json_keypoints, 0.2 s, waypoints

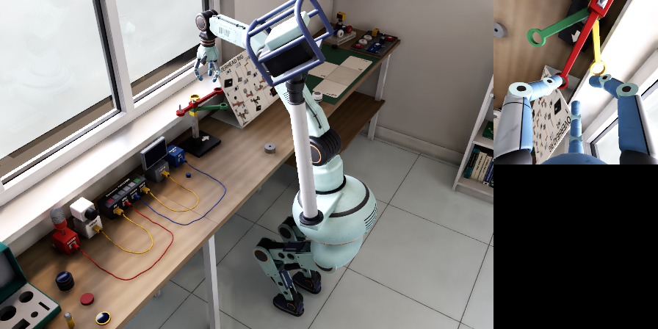R 552 -68 299, 4 2 -100, 100 -9 4, 49, tips 0 -33 146, 28 16 147, -28 17 147. Base. Camera -622 1368 1309, 44 -64 -63, -83 -56 0
{"arm": {"points": [548.0, -70.8, 418.5, 518.2, -65.1, 297.4, 586.8, -71.0, 299.9], "thumb": [0.0, -32.9, 146.5], "index": [27.8, 15.9, 146.6], "middle": [-27.9, 16.5, 146.7]}, "base": [0.0, 0.0, 0.000]}

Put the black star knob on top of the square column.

{"arm": {"points": [548.1, -71.3, 418.4, 518.1, -65.5, 297.3, 587.0, -71.4, 299.7], "thumb": [0.0, -32.4, 146.7], "index": [28.1, 16.0, 146.7], "middle": [-27.8, 16.6, 146.4]}, "base": [-3.0, -15.6, 0.000]}
